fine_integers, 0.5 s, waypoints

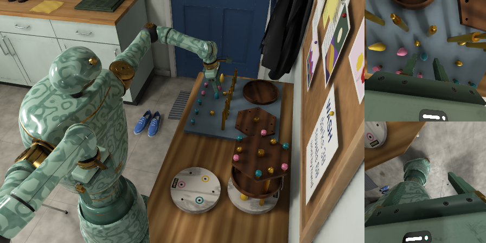R 273 -200 245, 0 0 -100, 0 -100 0, 110. L 393 559 89, 25 4 -97, 15 -99 -1, 42. Base. Camera 744 -541 1016, -32 63 -71, 91 41 -5
27344,-20013,24499,31413,6,-20,11000,39323,55916,8883,-30835,-2253,-3997,4181,0,0,0

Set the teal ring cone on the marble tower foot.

27344,-20009,24498,31415,5,-14,11000,39342,55950,3330,-30811,-2231,-4094,4181,-4,-16,-1
